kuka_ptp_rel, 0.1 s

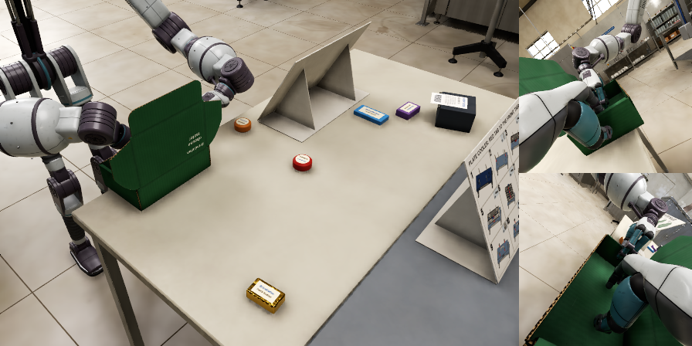R joints 41 29 -48 89 70 -67 -58, 620 -32 823, 12 0 -99, -2 100 0, 42, tips 21 15 153, 21 101 154, 8 54 91. L joints 28 27 -20 83 93 -77 -78, 609 120 849, 3 -44 -90, -3 90 -44, 0, tips 23 -47 151, 25 -76 154, 9 -56 79. Torso joints 569. Base. Camera 1503 -544 1618, -52 57 -63, 74 67 0

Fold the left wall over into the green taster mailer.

R: PTP_REL {A1 0.04, A2 -0.03, A3 -0.03, A4 0.02, A5 -0.06, A6 -0.02, A7 0.07}
R: GRIP(43.4)
L: PTP_REL {A1 2.26, A2 0.65, A3 -3.56, A4 1.93, A5 -6.00, A6 -1.11, A7 5.19}
SET_base({forward 0.0, left 0.0, turn_left -0.05})
